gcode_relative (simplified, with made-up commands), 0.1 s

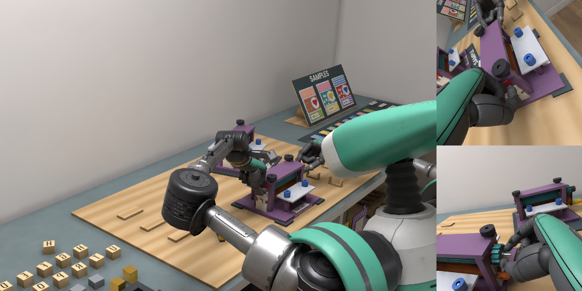R 658 -290 910, 2 84 -55, 96 14 26, 4, tips 13 34 124, 15 62 126, 6 44 74, -10 40 67, -21 39 59. L 608 -67 891, 1 -2 -100, -39 92 -2, 0, tips 35 -64 103, 20 -41 62, 5 -39 63, -10 -37 58, -22 -37 54. Base. Camera -420 806 1566, 75 -55 -37, -58 -81 2

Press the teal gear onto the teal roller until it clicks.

T1 G91 G1 X0.6 Y-0.8 Z0.2 A0.0 B0.0 C0.0 S5.5
T2 M100 (index) 0.2 -1.3 1.1
